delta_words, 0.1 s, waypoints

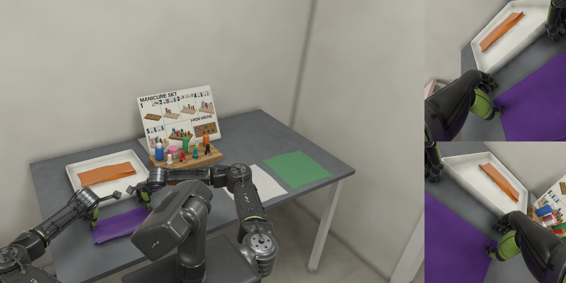R -234 951 1065, 0 100 0, -57 0 82, 45, tips 15 17 124, 21 77 125, 4 77 125, -13 78 122, -28 80 109. L -411 950 956, -1 100 1, 46 1 -89, 46, tips 15 -17 124, 21 -77 125, 4 -77 125, -13 -77 122, -28 -80 109. Base. Camera 967, 2 51 86, 100 -5 0

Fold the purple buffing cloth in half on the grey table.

R right 4 down 1 near 6 tipaway 0 open 1t500499500i500500500m500500500r500500500l500500500 L right 7 near 14 tipaway 0t500500500i500500500m500501500r500500500l501501500 B500500500
